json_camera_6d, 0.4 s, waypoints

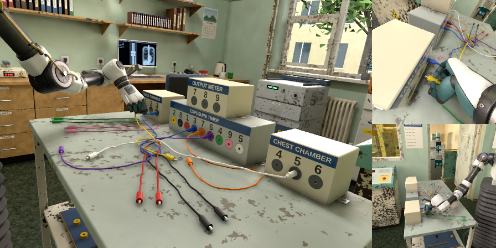R -191 -43 1120, 19 83 53, 61 33 -73, 2, tips 18 35 106, 18 57 108, 7 45 62, -10 44 55, -22 42 50. Base. Camera 1109, 8 -96 -27
{"arm": {"position": [-0.191, -0.043, 1.120], "rotation": [0.772, -0.460, 0.438, 0.606, 0.326, -0.726], "gripper": 0.002, "thumb": [0.018, 0.035, 0.106], "index": [0.018, 0.057, 0.108], "middle": [0.007, 0.045, 0.062], "ring": [-0.010, 0.044, 0.055], "little": [-0.022, 0.042, 0.050]}, "base": [0.000, 0.000, 0.000]}

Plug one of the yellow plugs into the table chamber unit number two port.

{"arm": {"position": [-0.184, -0.044, 1.121], "rotation": [0.763, -0.463, 0.451, 0.619, 0.324, -0.715], "gripper": 0.000, "thumb": [0.020, 0.045, 0.102], "index": [0.021, 0.045, 0.100], "middle": [0.007, 0.045, 0.062], "ring": [-0.010, 0.044, 0.055], "little": [-0.021, 0.041, 0.051]}, "base": [0.000, 0.000, 0.000]}
